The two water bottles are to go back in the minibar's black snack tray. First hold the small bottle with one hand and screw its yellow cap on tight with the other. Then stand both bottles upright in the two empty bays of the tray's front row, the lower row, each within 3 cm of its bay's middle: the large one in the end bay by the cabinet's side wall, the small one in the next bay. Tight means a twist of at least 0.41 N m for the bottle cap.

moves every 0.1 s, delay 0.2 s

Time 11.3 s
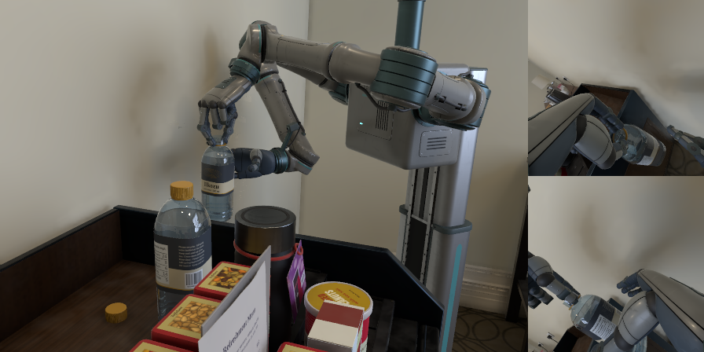C516 R482567504460500408408500540093t515490622i521603619m504605623r487605619l472602598e498501577 L477549491500600500578500563018t515471621i523439622m507436623r492472565l483469556e558513445

L500498500500499500500
hold
Rt500501500i500499500m500499500r500499500l500499500
R499499497t500505500i500496501m500495500r500495500l500497502
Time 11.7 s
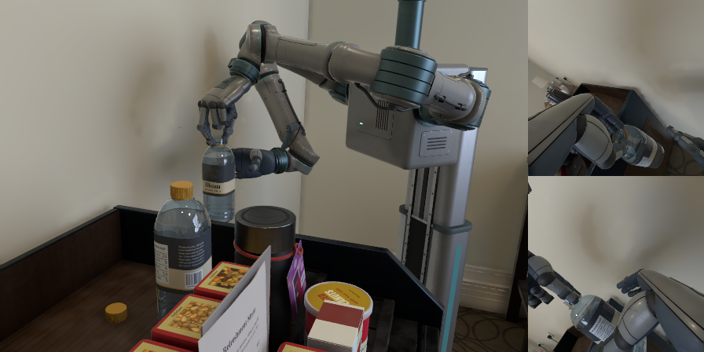C516 R482567503460500408408500540093t515490622i521603619m504605623r487605619l472602598e498501577 L476549491500600500578500563018t515471621i523439622m507436623r492472565l483469556e558513445

R497499491 L501498500
R493500482t500505500i500497501m500495500r500495500
R489500474t500505500m500495500r500496500l500498501
R488500470t500505500m500495500r500495500l500497502
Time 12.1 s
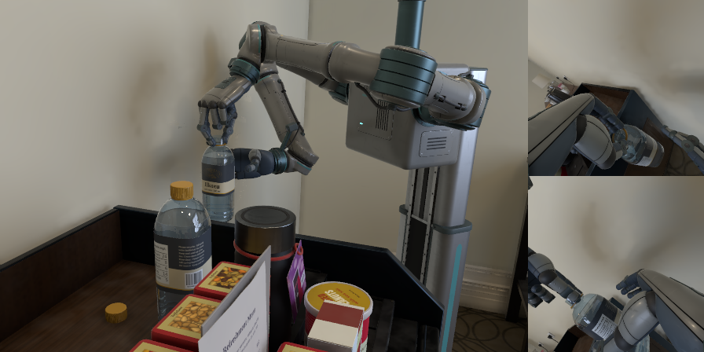C516 R480566499460500408408500540090t515495622i521600620m504600623r488600620l472599600e497503576 L477549491500600500578500563018t515471621i523439622m507436623r492472565l483469556e558513445

R488500469t500505500i500504499m500495500r500496500 Lt502474489i499512497m499516493
R490500474t500505500m500495500r500496500
R493500481t500504500m500495500r500496500l501497501
R496499489t500504500m500495500r500496500l501496502
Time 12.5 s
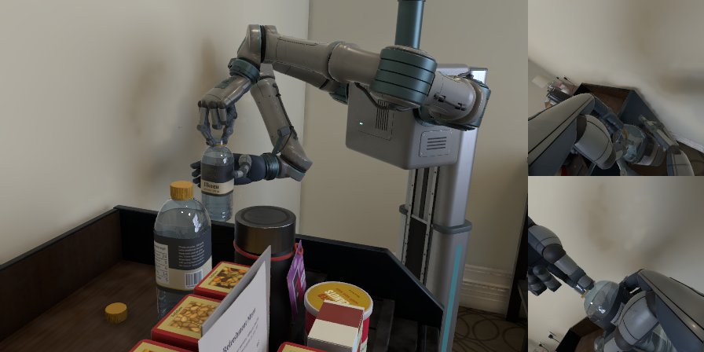C516 R475566487460500408408500540083t515501622i521602619m504594623r488595620l472596602e497507572 L477549491500600500578500563018t515471622i524440622m507436623r492472565l483469556e558513445

R497500496t500503500m500495500r500496500l500497501 Lt503474489i498509497m498517492
R498500501t500503500m500495500r500496500l500503499
R499500502t500503500m500495500r500496500
R499499501t500498500m500495500r500496500
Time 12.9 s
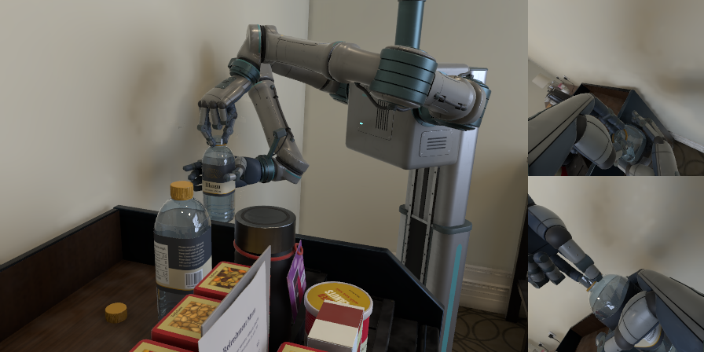C516 R473566484460500408408500540076t515505622i521603619m504588623r488590620l472593603e497508571 L477549491500600500578500563017t515470621i524441622m505436623r492472565l483469556e558513445

Rm500495500r500496500
Rm500495500r500496500
Rm500495500r500496500
Rt500499500m500495500r500496500
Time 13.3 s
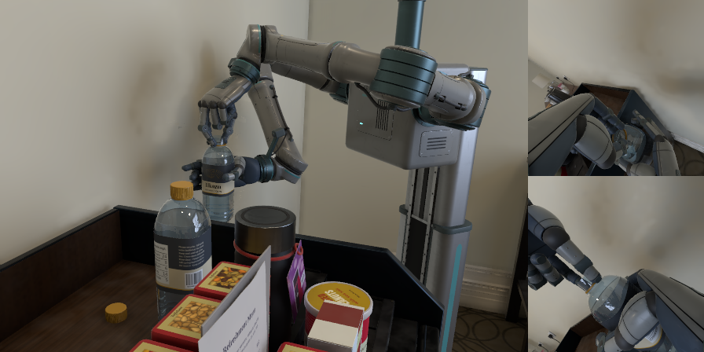C516 R473566484460500408408500540075t515503622i521603619m504582623r488585620l472596601e496508571 L477549491500600500578500563017t516470621i524441622m504436623r492472565l483469556e558513445

Rm500495500r500495500
Rm500495500r500495500
Rm500495500r500495500
Rm500495500r500495500
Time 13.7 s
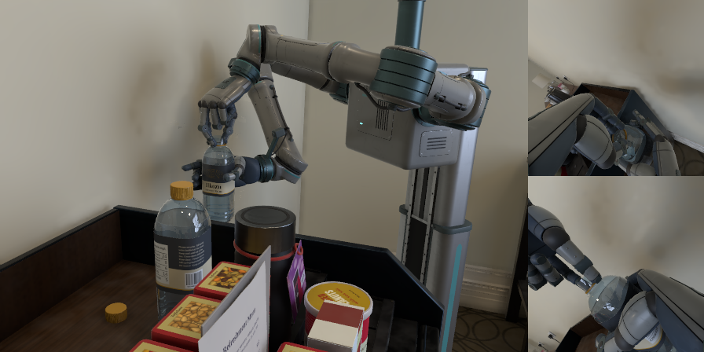C516 R473566484460500408408500540073t515502622i521603619m504576623r488580620l472596601e496508571 L477549491500600500578500563017t516470621i524441622m504437623r492472565l483469556e558513445

Rm500495500r500495500
Rm500495500r500495500
Rm500495500r500494500
Rm500495500r500494500
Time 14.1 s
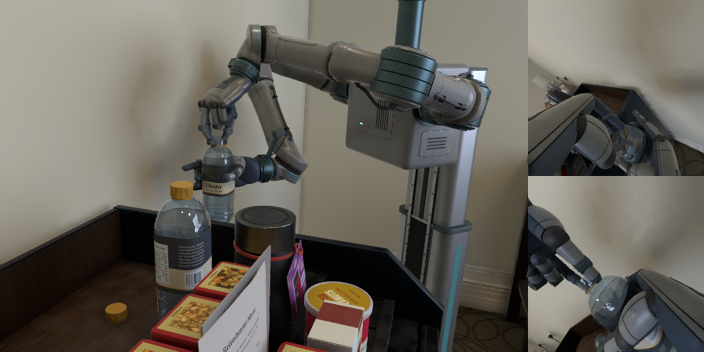C516 R473566484460500408408500540070t515502622i521603619m504570623r488574620l472596601e496508571 L477549491500600500578500563017t516470621i524441622m504436623r492472565l483469556e558513445

Rm500495500r500494500 Lt501474489i498509497m501516492
Rm500495500r500494500
Rm500495500r500500499
Rt500509500i500496501m500498499r500512499
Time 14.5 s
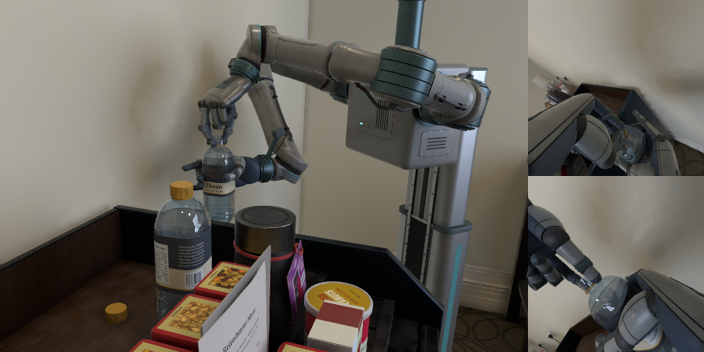C516 R473566484460500408408500540067t516502622i521603619m504564623r488567620l472596601e496508571 L477549491500600500578500563017t516470621i524441622m504436623r492472565l483469556e558513445

Rt500523499i500490503m500496498l500499500
Rt501534495i499484504m500492496r500509500l500499501
Ri499485503m500489495
Rt502524494i500485502m501479493r500496500l500502499
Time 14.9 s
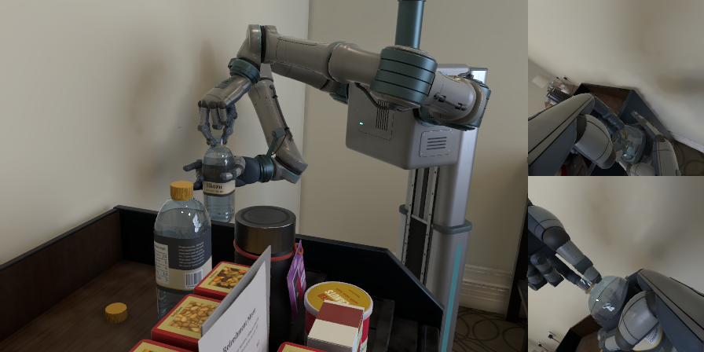C516 R473566484460500408408500540049t515516622i521594622m504566623r488579619l472596601e497508571 L477549491500600500577500563017t516470621i524440622m504436623r492472565l483469556e558513445

Rt502524494i500489501m501476492l500499501 Lt500476489i498511497m501517492
Rr500496500l500497501
Ri500496500m500477490r500496500l500499501
Rt502526493i500498500m501478490r500496500
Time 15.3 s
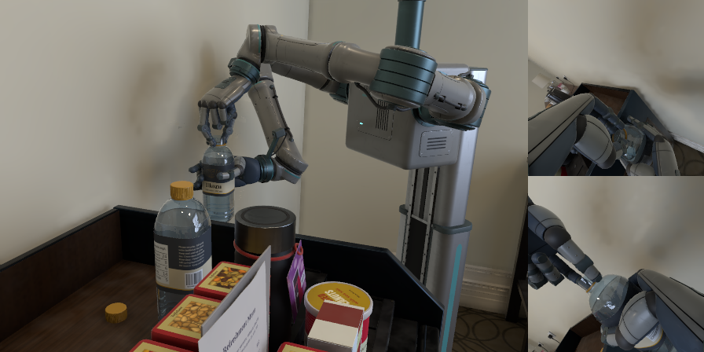C516 R473566484460500409409500540041t516517621i521582624m504563624r488575619l472594602e497508571 L476549491500600500577500563017t516470621i525440622m505436623r492472565l483469556e558513445

hold
Rt500525494i499496500m495483494r500496499
Rr500496499l501498501 Lt500476490i497508497m500515492
Rm496477490 L500500500t499488496i499504499m500508497r500500499
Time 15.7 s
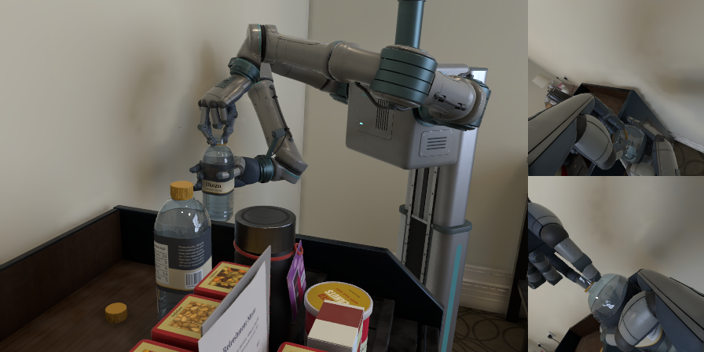C516 R473566484460500409409500540039t517518621i522581623m509564624r488571619l472596602e496508571 L477549491500600500577500563017t516471621i525441622m506437623r492472565l483469556e558512445

L501500500500500500500t500501500i500501500m499500500r500500499
Lt500503500i501499500m500498500r499500500
Rm497478489l500498501 Lt500504500i500496501m500496500r499500500
Rm496480490 Lt500510500i501481501m500488500r500500503l500500503
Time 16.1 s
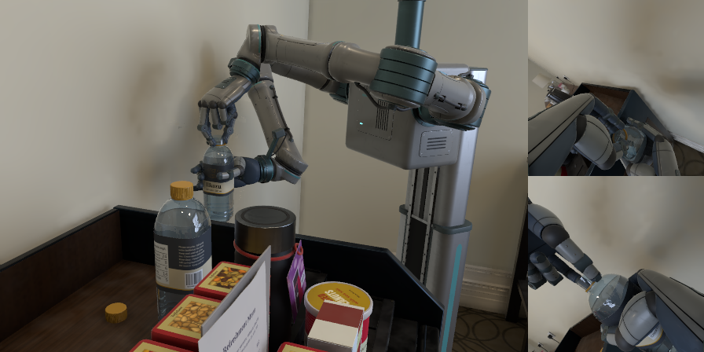C516 R473567484460500408408500540036t516519621i521578624m509561624r488569618l473594602e496509571 L477549491500600500577500563021t516474622i525440622m505435623r492472565l483469556e558512445

Lt499516500i499479500m500485500r500500505l500500508
Rt502522495m503482492l500498501 L500495501t499511500i499483499m501489500r500498508l500500507
L500488501t499504500i499494499l499499509
L498479497499500500500r500499503e500492503
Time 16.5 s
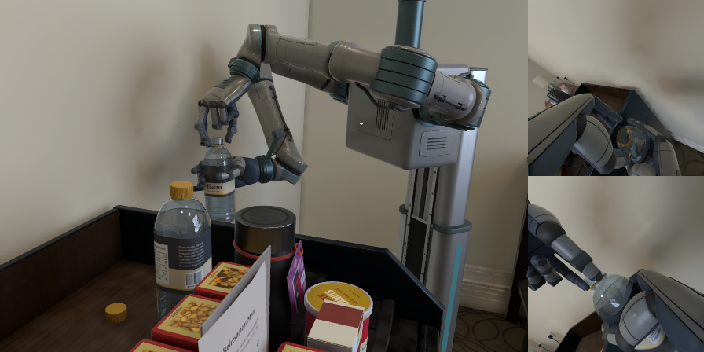C516 R473567484460500408408500540035t515520620i521578623m503561623r488568618l472592603e496509571 L477548491500600500577500563051t515486622i524420624m506421623r492471571l483470562e558512445

Rt501522495m500480490l500498501 L495471491497499501500t500498500r500499503l500499505e499492504
L487476478495496501500r500499503
L478489464492493501500l500499502
L473506456491493502500r499499502l500499502e495507502
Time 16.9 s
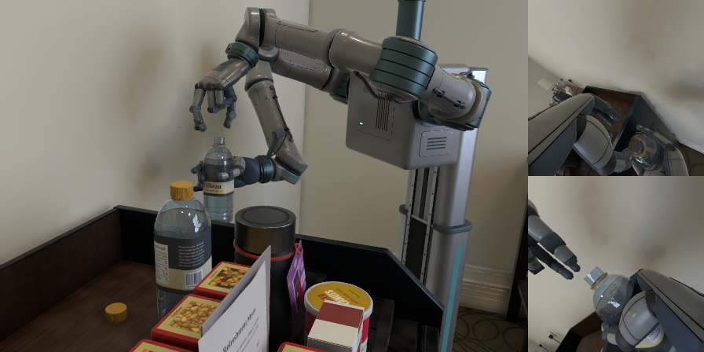C516 R473566484460499408408500540035t516520620i521578623m507561624r488568618l472589604e496509571 L474538486500600496576503565050t515485622i524419623m506420623r492469576l482469568e558509447

Rm498479490r500499500l500498501 L474522456492495502500l500499502e495518498
L477533456494496501500e496523496
L478538457496497501500e498524495
Rt502522495m496481491r500500501l500498501 L480540460497498501500e498523496
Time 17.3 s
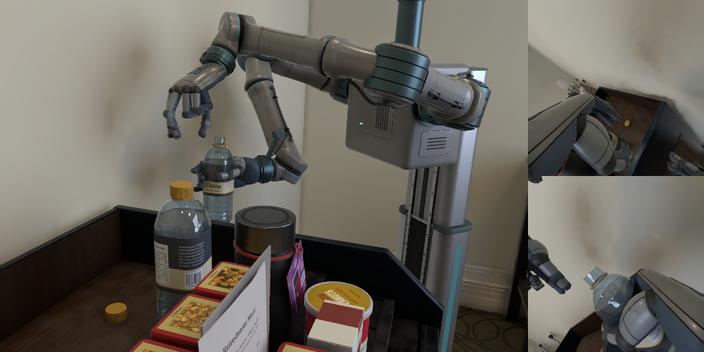C516 R473567484460499408408500540034t516520620i521578624m509561624r488568618l472587605e496509571 L461547464499599485569512571050t515485622i524419623m506420623r491468578l482468570e555514447

L481542461e498523497
Ri500501500m498479490r500501500 L481544460498499501500e498521499
Ri500499500m503482492r500503500l500498500 L481544461498499501500e494520503
L481544462498499501500e492521506
